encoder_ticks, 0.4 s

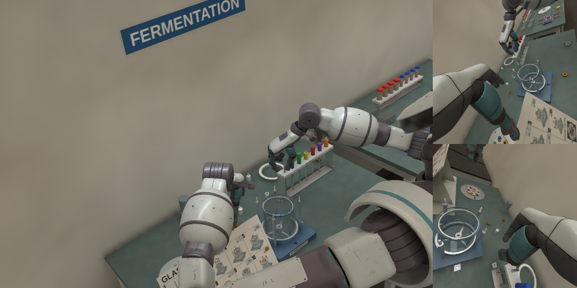R joints 61 38 -45 97 64 -71 -9, 733 -121 245, 0 -1 -100, 63 77 0, 10, tips 22 36 152, 23 78 154, 9 54 92. L joints 68 62 -53 119 76 -65 2, 609 211 328, 1 1 -100, -67 74 0, 119, tips 21 14 152, 30 -130 154, 6 -130 154. Torso joints 543. Base. Camera -360 892 1378, 70 -46 -55, -61 -79 -12
2739,2475,1538,3155,2778,1237,1941,10,22,36,152,23,78,154,9,54,92,2817,2755,1441,3398,2918,1313,2074,119,21,14,152,30,-130,154,6,-130,154,543,0,0,2048

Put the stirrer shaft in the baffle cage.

2743,2482,1554,3114,2746,1246,1986,0,23,47,151,25,69,152,9,54,90,2817,2755,1441,3398,2918,1312,2074,119,21,14,152,30,-130,154,6,-130,154,543,0,0,2048
